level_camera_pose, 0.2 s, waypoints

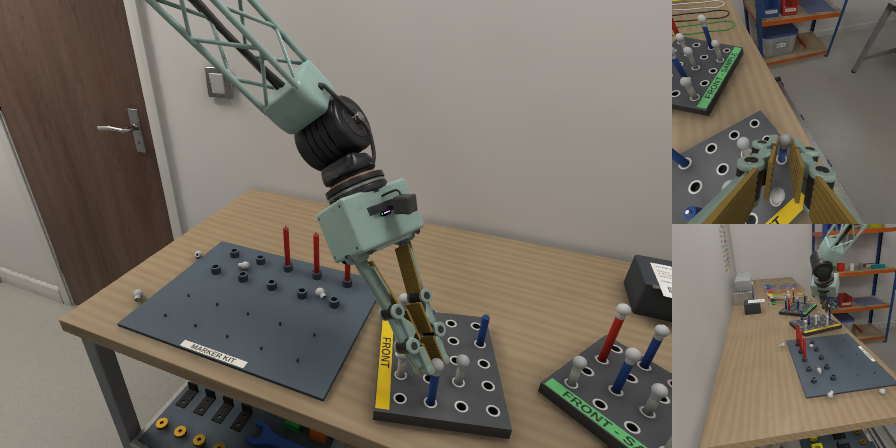R 129 441 426, 39 77 -51, -80 1 -60, 16. Base. Camera 547, 0 48 87, 100 -1 0
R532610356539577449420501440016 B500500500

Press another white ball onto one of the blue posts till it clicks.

R532610356539577449420501440000
